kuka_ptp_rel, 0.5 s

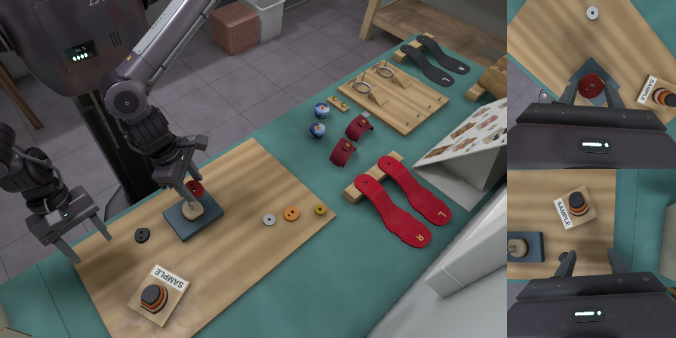R joints 65 66 -67 129 -83 -25 -38, 435 -234 144, 36 3 -93, 9 -100 0, 60. L joints 114 0 -119 103 -71 6 49, 443 14 136, 24 21 -95, 64 -77 -1, 50. Torso joints 785. Base. Camera 852 -157 796, -44 39 -81, 64 77 2

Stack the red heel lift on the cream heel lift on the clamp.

R: PTP_REL {A1 -0.21, A2 0.13, A3 -0.08, A4 -0.01, A5 0.31, A6 -0.17, A7 -0.21}
L: PTP_REL {A1 -1.98, A2 -4.92, A3 -0.19, A4 -5.88, A5 -1.37, A6 2.60, A7 7.61}
L: GRIP(39.8)
SET_torso({t1 1.3})
